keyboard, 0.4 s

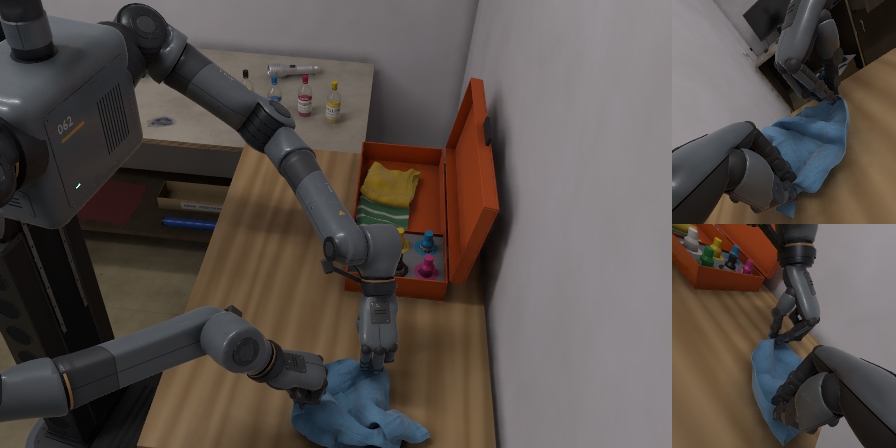R -20 966 625, 0 100 1, 98 0 21, 0, tips 15 40 124, 24 52 125, 6 46 124, -14 43 56. L 98 980 703, 0 100 -3, -9 3 100, 0, tips 16 -36 125, 24 -50 125, 6 -49 125, -14 -43 57. Base. Camera 1027, 3 67 74, 100 -4 0

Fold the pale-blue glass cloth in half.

R> d2 r4 L> a1 r4 w2 q2
